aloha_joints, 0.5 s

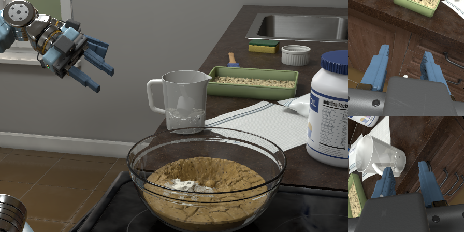R joints 32 -41 36 98 -42 75 92, 283 -343 1038, 51 -70 -50, -79 -14 -60, 38. L joints -47 -3 9 98 -48 42 40, 426 -43 1021, 81 -46 -37, -49 -87 1, 49. Torso joints 235. Camera -200 -1412 1380, 50 80 -35, 85 -53 -1
[-0.821, -0.053, 0.158, 1.707, -0.831, 0.733, 0.693, 0.52, 0.557, -0.714, 0.629, 1.714, -0.740, 1.308, 1.598, 0.40, 0.235]

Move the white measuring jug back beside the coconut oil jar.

[-0.760, -0.139, 0.075, 1.702, -0.703, 0.779, 0.504, 0.52, 0.935, -0.590, 1.078, 1.702, -0.984, 1.421, 1.512, 0.43, 0.235]
